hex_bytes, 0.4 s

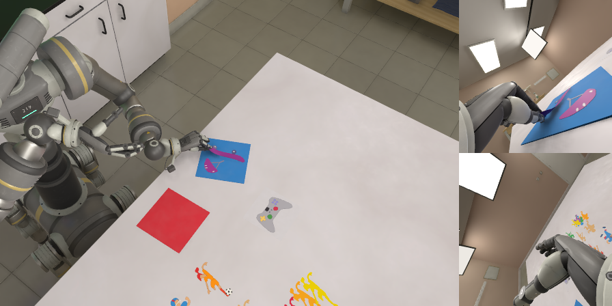R -213 850 666, 85 -11 51, 51 38 -77, 81, tips 13 -10 103, 18 89 104, 3 90 105, -11 90 102, -24 88 86. L -44 1373 990, 69 68 23, -65 73 -22, 0, tips 12 -33 106, 14 -44 106, 5 -37 58, -8 -34 51, -18 -34 46. Camera 1397, 2 82 58, 100 -2 0

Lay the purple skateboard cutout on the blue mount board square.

800800800800800800000800800800800800800800800800800800800800800800800800800800800800E1E8078997F37F776D7FC80080182A80180B8207FA800813
